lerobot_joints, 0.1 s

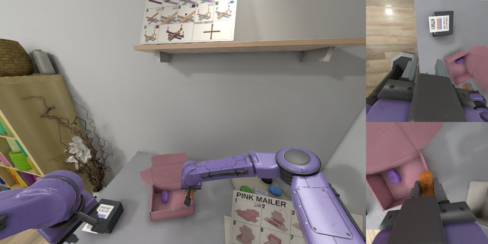R joints 110 41 55 107 -82 -75 109, 543 -191 943, 32 -11 -94, -33 -95 0, 34. L joints 153 49 47 132 -46 -90 143, 408 195 1112, 26 13 -96, 73 -67 11, 47. Torso joints 790. Base. Camera 138 -27 1539, 87 -26 -43, -29 -96 0
{"right_j1.pos": 110.2, "right_j2.pos": 41.0, "right_j3.pos": 55.4, "right_j4.pos": 107.4, "right_j5.pos": -81.9, "right_j6.pos": -75.2, "right_j7.pos": 109.4, "right_grip.pos": 36, "left_j1.pos": 152.5, "left_j2.pos": 48.8, "left_j3.pos": 47.5, "left_j4.pos": 131.6, "left_j5.pos": -45.9, "left_j6.pos": -90.3, "left_j7.pos": 142.7, "left_grip.pos": 50, "t1.pos": 790.0, "forward.pos": 0.0, "left.pos": 0.0, "turn_left.pos": 0.0}

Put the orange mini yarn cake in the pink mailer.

{"right_j1.pos": 108.3, "right_j2.pos": 31.9, "right_j3.pos": 58.0, "right_j4.pos": 104.0, "right_j5.pos": -80.3, "right_j6.pos": -75.2, "right_j7.pos": 111.2, "right_grip.pos": 36, "left_j1.pos": 152.6, "left_j2.pos": 48.9, "left_j3.pos": 47.5, "left_j4.pos": 131.6, "left_j5.pos": -45.8, "left_j6.pos": -90.3, "left_j7.pos": 142.6, "left_grip.pos": 50, "t1.pos": 789.0, "forward.pos": 0.0, "left.pos": 0.0, "turn_left.pos": 0.0}
